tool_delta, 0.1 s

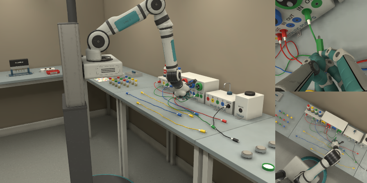R 294 517 1669, 39 70 60, -63 67 -39, 21, tips 0 30 93, 10 1 147, -4 -9 129, 7 -13 111, -8 -5 147. Base. Camera 578, -1 27 96, 100 3 0

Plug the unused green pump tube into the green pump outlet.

R507494505500504504504t500498507i495496499m495497494r503498493l507500497 B500500500
